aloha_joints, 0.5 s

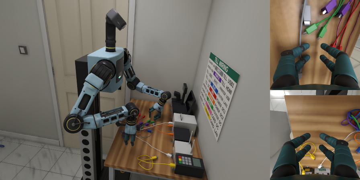R joints -30 34 -10 139 23 -99 -58, 247 -233 98, 0 0 -100, 0 100 0, 23, tips 19 -19 131, 19 20 131, -19 19 131, -19 -20 131. L joints 15 17 -27 84 31 -110 27, 362 187 27, -38 -1 -92, -92 -2 38, 28, tips 18 22 131, 19 -22 131, -19 -22 131, -19 22 131. Torso joints 869. Base. Camera 364 -1015 798, -13 90 -41, 98 17 6
[0.256, 0.292, -0.469, 1.467, 0.548, -1.924, 0.466, 0.25, 0.018, 0.022, 0.131, 0.019, -0.022, 0.131, -0.019, -0.022, 0.131, -0.019, 0.022, 0.131, -0.519, 0.595, -0.182, 2.429, 0.404, -1.734, -1.017, 0.20, 0.019, -0.019, 0.131, 0.019, 0.020, 0.131, -0.019, 0.019, 0.131, -0.019, -0.020, 0.131, 0.869, 0.000, 0.000, 0.000]

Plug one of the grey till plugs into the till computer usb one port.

[0.358, 0.188, -0.517, 1.309, 0.516, -1.899, 0.486, 0.25, 0.018, 0.022, 0.132, 0.019, -0.022, 0.131, -0.019, -0.022, 0.131, -0.019, 0.022, 0.132, -0.519, 0.595, -0.182, 2.428, 0.405, -1.734, -1.018, 0.20, 0.019, -0.020, 0.131, 0.019, 0.020, 0.131, -0.019, 0.019, 0.131, -0.019, -0.019, 0.131, 0.869, 0.000, 0.000, 0.000]
